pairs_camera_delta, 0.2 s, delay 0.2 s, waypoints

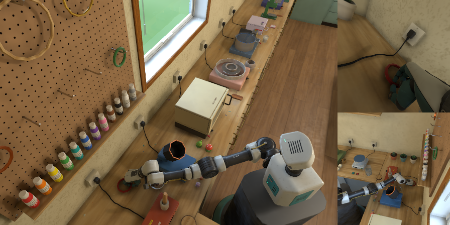R -224 433 1349, -15 71 69, -99 -12 -9, 0, tips 18 35 105, 19 55 108, 6 44 66, -10 40 59, -21 40 53. Camera 1303, 0 -66 -75

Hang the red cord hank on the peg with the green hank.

position x=+50 y=-73 z=-82 rotation rx=+0.3 ry=-0.4 rz=-0.2 grip=+1 thumb thumb_x=+2 thumb_y=+12 thumb_z=-7 index index_x=+3 index_y=-15 index_z=-10 middle middle_x=+0 middle_y=+1 middle_z=-3 ring ring_x=-1 ring_y=+2 ring_z=-3 little little_x=+0 little_y=+1 little_z=-1
